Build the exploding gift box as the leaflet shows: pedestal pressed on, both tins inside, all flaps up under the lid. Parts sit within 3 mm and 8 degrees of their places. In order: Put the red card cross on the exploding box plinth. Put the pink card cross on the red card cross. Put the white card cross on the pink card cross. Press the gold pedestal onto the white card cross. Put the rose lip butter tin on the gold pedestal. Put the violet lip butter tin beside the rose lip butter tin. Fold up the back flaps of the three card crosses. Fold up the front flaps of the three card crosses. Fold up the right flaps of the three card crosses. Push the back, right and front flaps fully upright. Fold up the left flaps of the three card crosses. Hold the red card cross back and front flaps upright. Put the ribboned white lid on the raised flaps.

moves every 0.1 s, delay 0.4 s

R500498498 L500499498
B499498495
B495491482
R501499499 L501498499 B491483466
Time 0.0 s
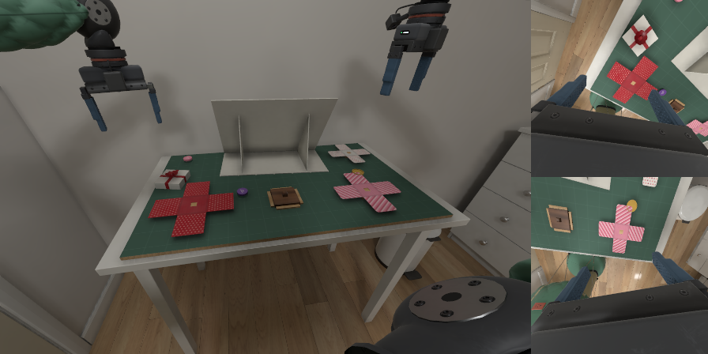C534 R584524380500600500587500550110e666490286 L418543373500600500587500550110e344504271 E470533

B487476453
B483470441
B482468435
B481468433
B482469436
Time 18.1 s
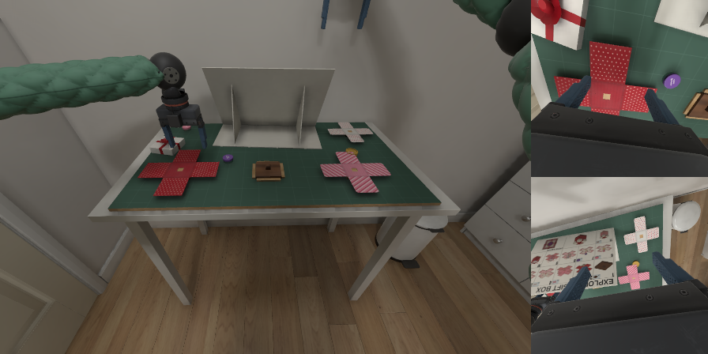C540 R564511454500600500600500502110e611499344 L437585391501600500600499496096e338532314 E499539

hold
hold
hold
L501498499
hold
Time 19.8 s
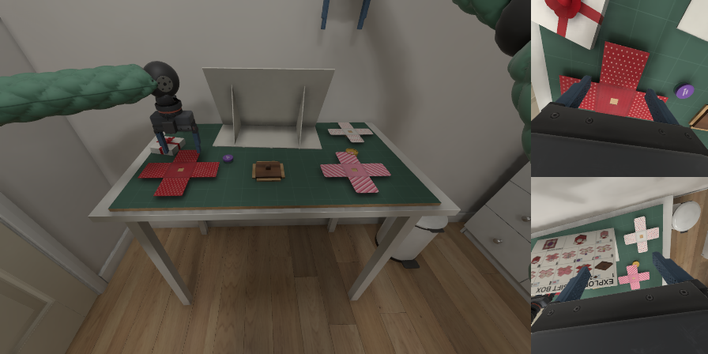C540 R564511455500600500600500502110e611499344 L433591391500600500600500503096e335534311 E499539

L501499499500501500500
L501498499500501500478
hold
hold
hold
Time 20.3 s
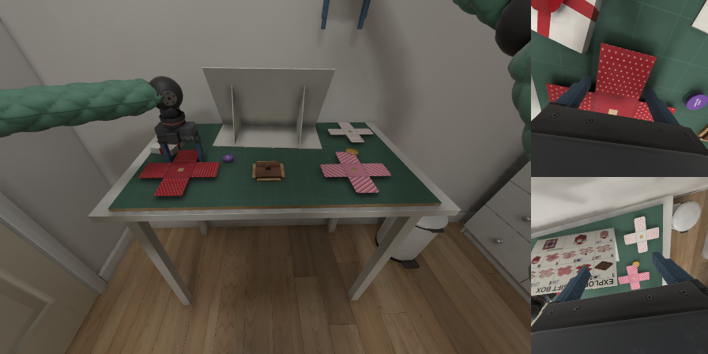C540 R564511455500600500600500502110e611499344 L434599391500600500600500503096e335537311 E499539

hold
hold
L501498499500500500494
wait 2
L501488499
L502478499
L508472499
L517474499
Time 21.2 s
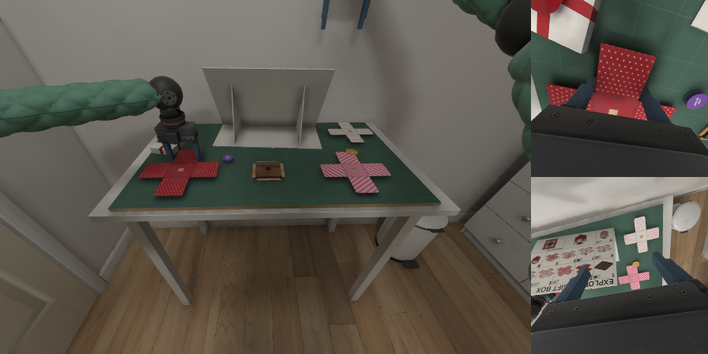C540 R564511455500600500600500502110e611499344 L434598391500600500600500502077e335537312 E499539

L532484500e521490523
L546493500e530491532
L553498500e534496536
L555499500e538497537
L557499500e541497537
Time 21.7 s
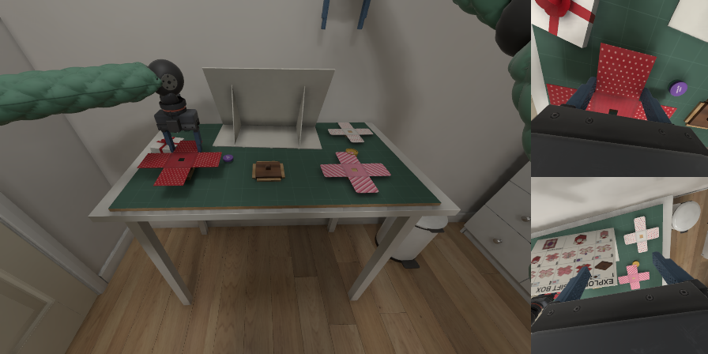C540 R564511455500600500600500502110e611499344 L438588391500600500600500502077e337534313 E499539

L556499500e542497535
L555500500e542499533
L556500500e544500532
L555500500e545501530
L554500500e546501528
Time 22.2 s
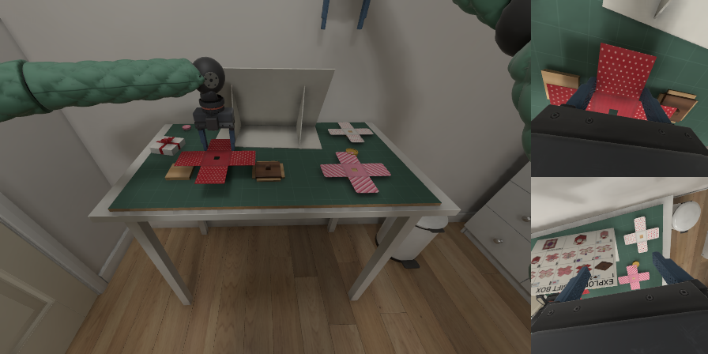C540 R564511454500600500600500502110e611499344 L467588391500600500600500502077e354529330 E499539

L545500500e540503523
L534502500e531504517
L518508499
L507512499
L500509499
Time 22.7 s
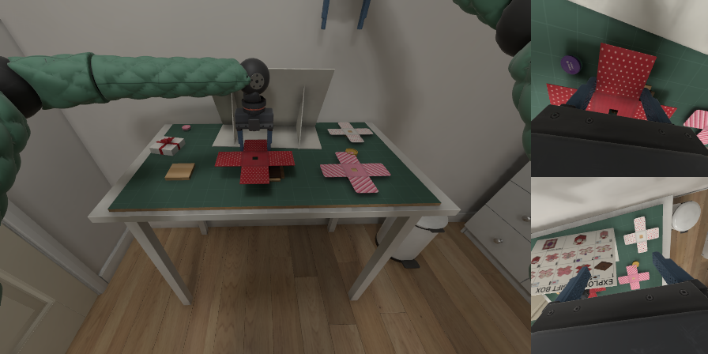C540 R564511454500600500600500502110e611499344 L498589392500600500600500502077e380526347 E499539

hold
hold
hold
hold
hold
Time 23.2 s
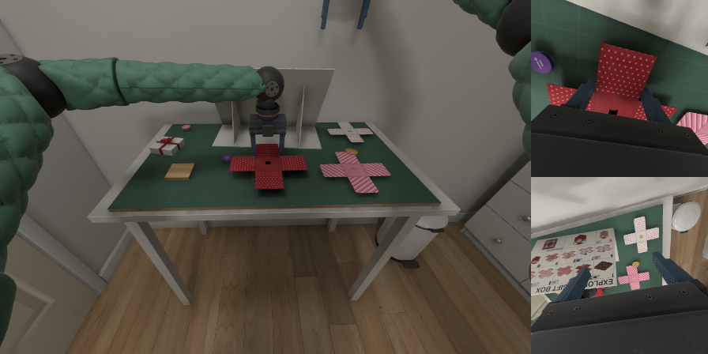C540 R564511454500600500600500502110e611499344 L503593392500600500600500502077e384528349 E499539

L498499499
hold
hold
L499498499
hold
L499499499
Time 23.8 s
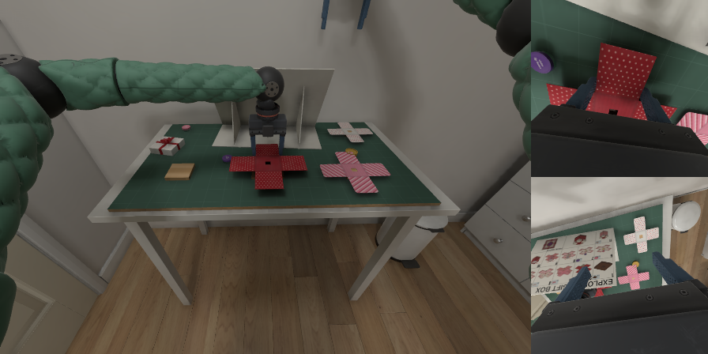C540 R564511454500600500600500502110e611499344 L503593392500600500600500502077e384528349 E499539

L499504499
L499509499500499500500
L500511499
L500510499500500499500
hold
L499500499500500500512
hold
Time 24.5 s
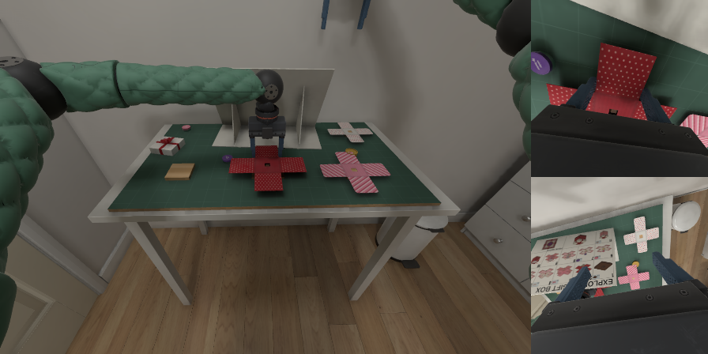C540 R564511454500600500600500502110e611499344 L503595392500600500600500502077e384529349 E499539

hold
hold
hold
hold
R502502496500504500460 L499489499
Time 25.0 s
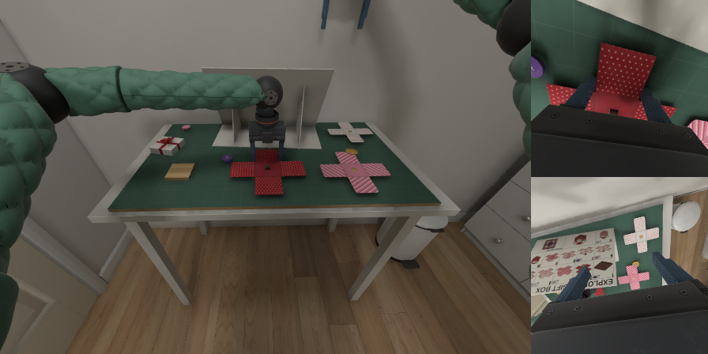C540 R564511454500600500600500502110e611499344 L503598392500600500600500503089e384531350 E499539

R506507492500508500460 L500479499500500500491
R512512489500512500460e512507498 L502473498500502500500e505490500
R515515487500516500500 L505474497500505500500
R516516486500518500465 L510482495500509500500
R515519485500519500500 L515491494500513500500
R515519486500519500500 L519497493500516500500
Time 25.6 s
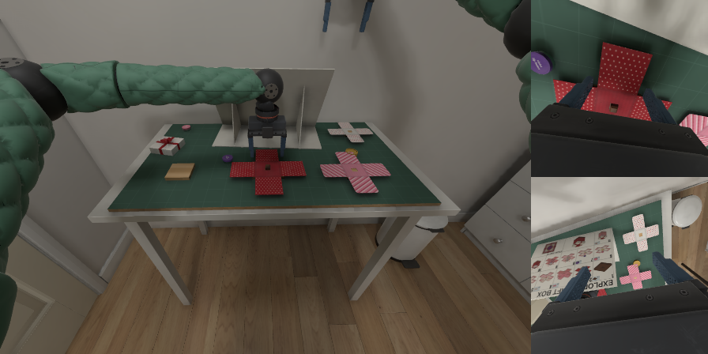C540 R566514452500600500600500494100e614500343 L503593392500600499600500502089e384529349 E499539

R516518486500519500500 L519499493500518500500
R515517486500519500500 L519498492500519500500
R515516486500519501500 L518498492501518500500e519504508
R514516485500519501500 L518498493501518499500e517504507
R515516485500519500500 L518498493500518499500
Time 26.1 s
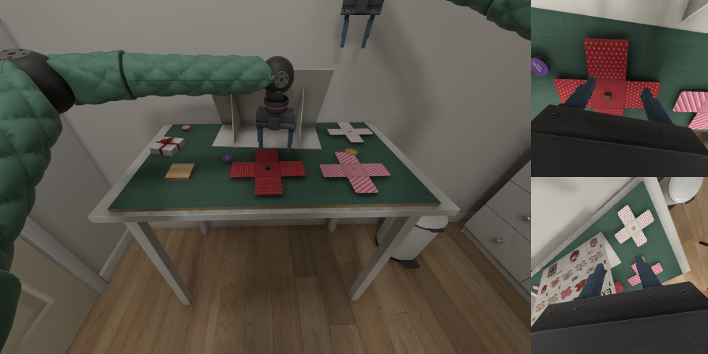C540 R575524446500600500592500461054e628503337 L510587389500600499598500480080e389526351 E499539

R515517486500519500500 L518498493500518500500
R515517487499518500500e513509493 L518498493500518500500
R516517486499518500500 L517498493500518500500
R515516486500519500500 L517498492500518500500
R513518485500519500500 L518498492500518500500
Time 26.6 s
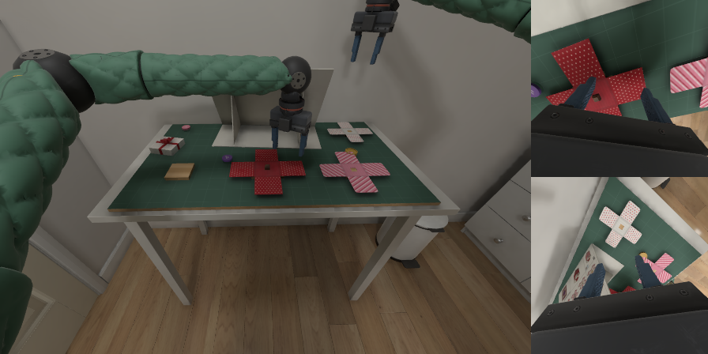C540 R583534439500600501572500431054e640508330 L520586386500600500585500448080e397527354 E499539

R511519485500519500500 L518498493500518500500e520504506
R507519484500519500500 L518498493500519499500
R503519484500519500500 L518498493500518499500
R498519484500518500500 L518498493500518500500
R494521483500519500500e506507497 L519498492501518500500
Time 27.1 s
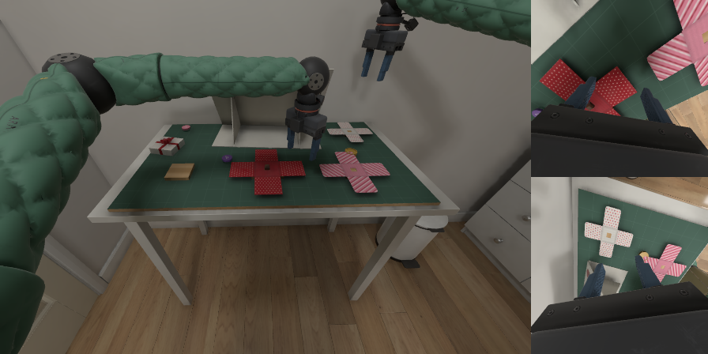C540 R592545432500600500544500410054e651512323 L530586382500600499563500422080e405528358 E499539

R492521483500519500500 L519498492501518500500
R490519483500519500500 L519498492500518500500
R489520483500519500500 L519498492500518500500
R489520484500518500500 L517498493500517500500e520506504
R489519484500518500500 L513498495500513499500e516505503
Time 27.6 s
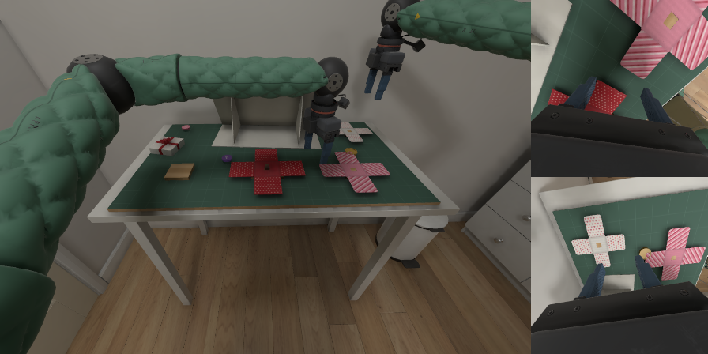C540 R592557424500600500510500400054e658516317 L541586379500600500533500406080e415529360 E499539

R488519484500519500500 L509498496500508499500e512504502
R488520484500519500500 L504498497500504500500
R489520484499519500500e501505501
R489520483499519500500
R489520483500519500500
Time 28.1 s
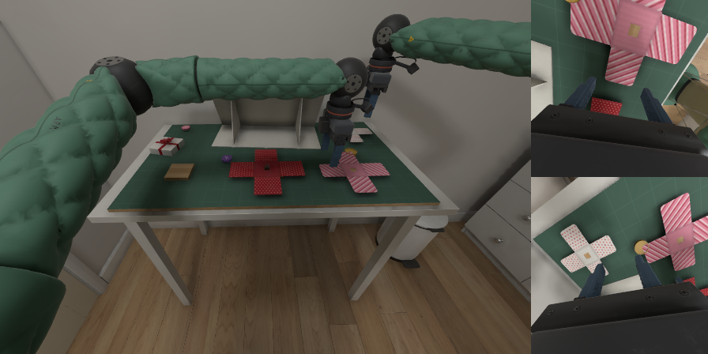C540 R586568415500600500475500403054e661519314 L549586376500600499504499400080e423530362 E499539

R489520483500518500500
R489518485500517500500
R491514488500513500500
R494509492500509500500
R497504494500505500500
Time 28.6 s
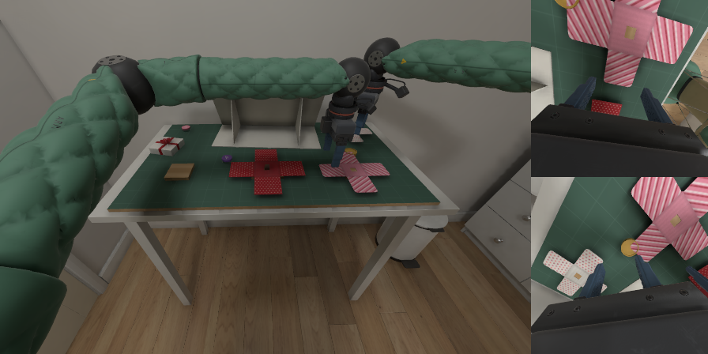C540 R581580407500600500442500418054e664521312 L550586376500600499502499400080e425530362 E499539

hold
hold
hold
hold
hold
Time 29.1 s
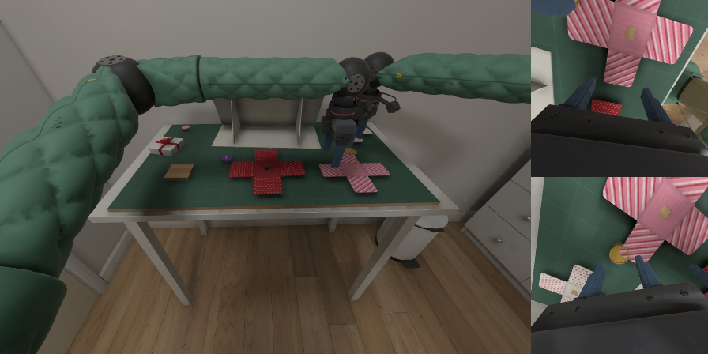C540 R578587403500600500428500430054e665523311 L550586376500600499502499400080e425530362 E499539

R498498500
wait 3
L500507499
L500516498501500499500
R499498499 L500522498
L499523499
L499521499
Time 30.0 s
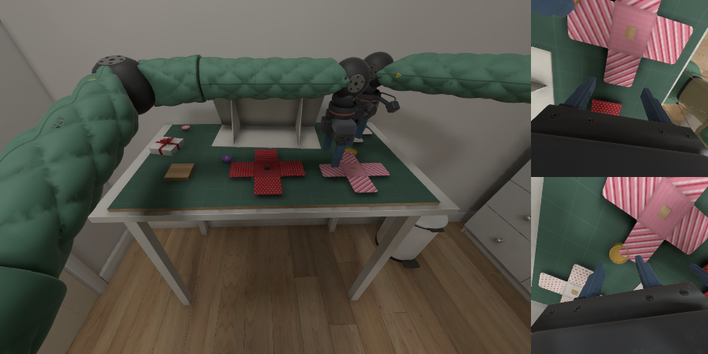C540 R578587403500600500429500430054e665523312 L550586376500600500502500400080e425531362 E499539

L499515499
L499508498
hold
hold
L500498500500500500460
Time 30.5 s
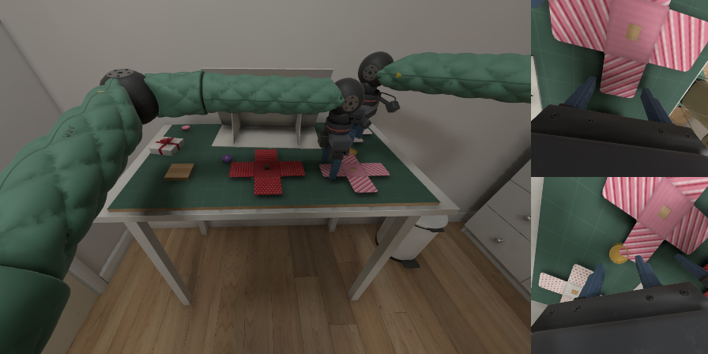C540 R578586403500600500429500430054e665523312 L551598376500600500502500400080e425538363 E499539

L500498500500500500460
L499498499500500500460
L499498499500500500460
L499499499500500500490
L499499499500500500490
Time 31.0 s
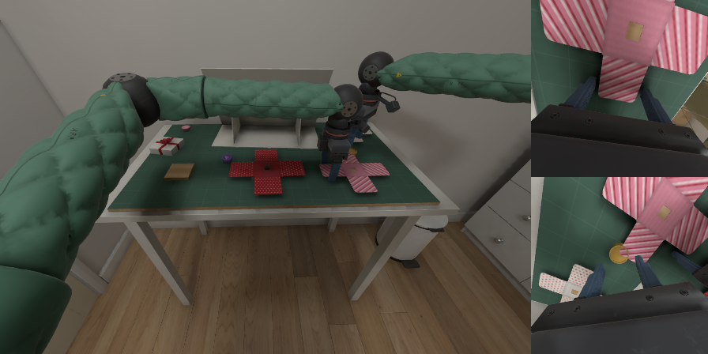C540 R578586403500600500429500430054e665523312 L551599376500600500502500400080e425538363 E499539

L499499499500500500490
hold
hold
hold
hold
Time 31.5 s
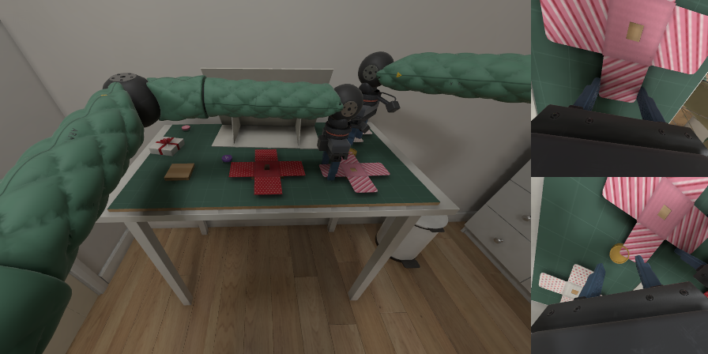C540 R578586403500600500429500430054e665523312 L551600376500600500502500400064e425538363 E499539

R499508498500500500496
R499517498e499507504
R500520498501499501500e499508504
R499515499
R500512498
R499509499
R499505499
hold
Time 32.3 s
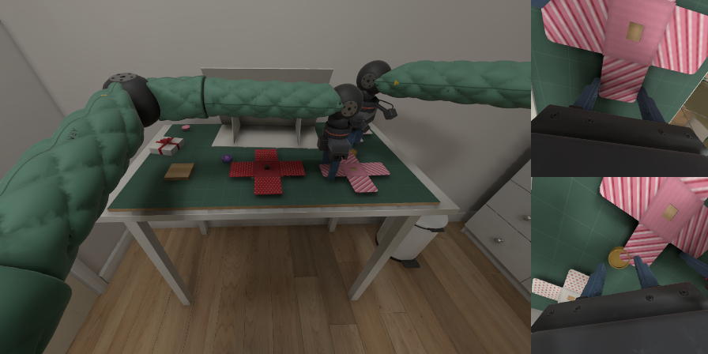C540 R578592403500600500429500430050e665525312 L551599376500600500502500400064e425538363 E499539

hold
R499499499500500499460
R499499499500500499460
R499499499500500500460
R499500498500500500490
